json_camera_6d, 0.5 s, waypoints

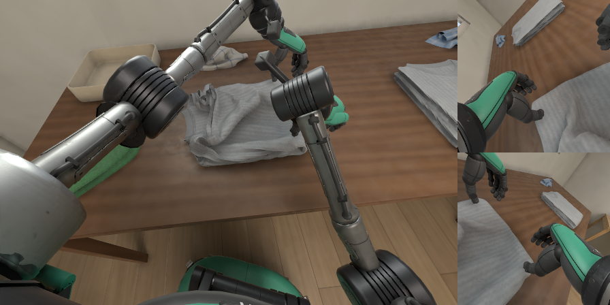R 186 -65 451, 5 38 92, 85 -51 17, 50, tips 15 14 124, 21 79 125, 4 80 125, -12 80 121, -28 82 109. L 171 -229 562, 5 56 83, -99 14 -4, 50, tips 15 -14 125, 21 -79 125, 4 -79 125, -13 -80 122, -27 -82 109. Base. Head 15 45. Camera 1219, -5 -56 -83
{"right": {"position": [0.186, -0.065, 0.451], "rotation": [-0.532, -0.771, 0.351, 0.845, -0.508, 0.165], "gripper": 0.050, "thumb": [0.015, 0.014, 0.124], "index": [0.021, 0.079, 0.125], "middle": [0.004, 0.080, 0.125], "ring": [-0.012, 0.080, 0.121], "little": [-0.028, 0.082, 0.109]}, "left": {"position": [0.171, -0.229, 0.562], "rotation": [0.137, 0.819, -0.558, -0.989, 0.142, -0.035], "gripper": 0.050, "thumb": [0.015, -0.014, 0.125], "index": [0.021, -0.079, 0.125], "middle": [0.004, -0.079, 0.125], "ring": [-0.013, -0.080, 0.122], "little": [-0.027, -0.082, 0.109]}, "base": [0.000, 0.000, 0.000], "head": [0.262, 0.784]}

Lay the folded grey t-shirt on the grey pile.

{"right": {"position": [0.190, -0.043, 0.489], "rotation": [-0.459, -0.766, 0.450, 0.888, -0.409, 0.209], "gripper": 0.050, "thumb": [0.015, 0.014, 0.124], "index": [0.021, 0.079, 0.125], "middle": [0.004, 0.080, 0.125], "ring": [-0.012, 0.080, 0.121], "little": [-0.028, 0.083, 0.109]}, "left": {"position": [0.175, -0.206, 0.599], "rotation": [0.138, 0.819, -0.557, -0.989, 0.143, -0.035], "gripper": 0.050, "thumb": [0.015, -0.014, 0.125], "index": [0.021, -0.080, 0.126], "middle": [0.004, -0.079, 0.125], "ring": [-0.013, -0.079, 0.122], "little": [-0.027, -0.082, 0.109]}, "base": [0.000, 0.000, 0.000], "head": [0.261, 0.784]}
